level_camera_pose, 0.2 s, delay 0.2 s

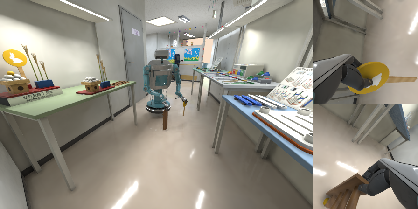R 128 701 1533, -5 100 -3, 53 0 -85, 7, tips 15 32 124, 22 53 125, 5 55 125. L 482 699 1841, 34 88 34, -72 2 69, 4, tips 15 -35 124, 21 -53 126, 4 -54 125. Base. Camera 1036, -1 37 93, 100 1 0
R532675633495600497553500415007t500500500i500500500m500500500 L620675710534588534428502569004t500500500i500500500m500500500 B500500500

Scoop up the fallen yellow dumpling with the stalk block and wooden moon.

R532675633495600497553500415000t502518494i499489495m500494497 L620675710534588534428502569000t500485495i499510496m500505498 B472490501
